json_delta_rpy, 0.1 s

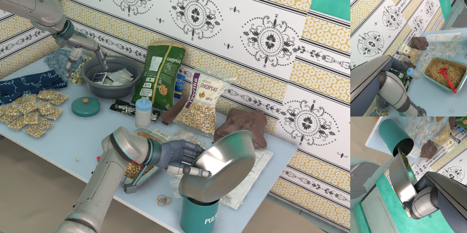R 692 -233 317, 75 -66 -10, 53 68 -51, 0, tips 14 41 121, 17 53 120, 4 52 123, -12 53 120, -28 63 107. L 542 252 343, 0 0 -100, -100 -9 0, 93, tips 15 10 122, 21 -103 119, 4 -105 123, -13 -106 119, -28 -102 98. Camera 224 -919 1095, 38 70 -60, 91 -41 9

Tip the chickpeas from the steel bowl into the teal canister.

{"right": {"position": {"x": 0.2, "y": 0.4, "z": -0.2}, "rotation": {"roll": -0.4, "pitch": -0.2, "yaw": -0.3}}}
